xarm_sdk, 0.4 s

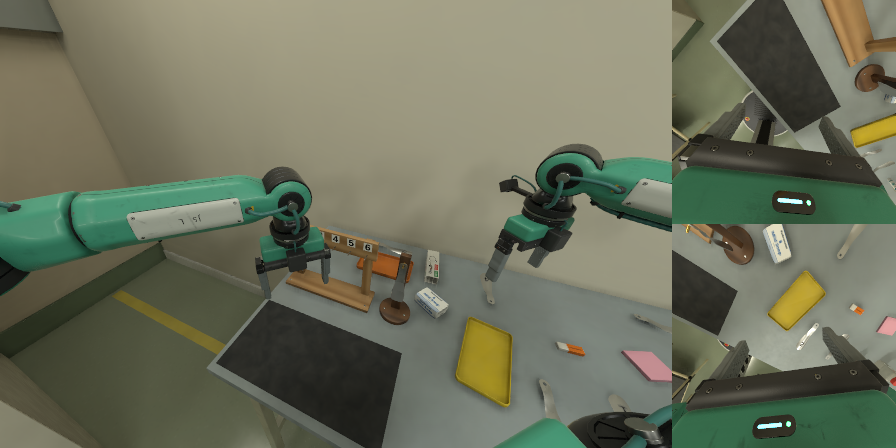R 356 -500 334, 0 0 -100, 0 -100 0, 110. L 494 -73 300, 0 0 -100, 0 -100 0, 110. Base. Camera 137 -31 676, 79 -28 -54, -34 -94 0
right.set_servo_cartesian([355.7, -500.2, 334.2, 179.9, 0.0, 0.0])
right.set_gripper_position(850)
left.set_servo_cartesian([494.4, -73.0, 299.6, 180.0, 0.0, 0.0])
left.set_gripper_position(850)
base.move(0.0, 0.0, 0.0)

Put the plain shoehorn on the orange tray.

right.set_servo_cartesian([357.2, -503.1, 332.3, 180.0, 0.0, 0.0])
left.set_servo_cartesian([495.5, -76.1, 298.6, 180.0, 0.0, 0.0])
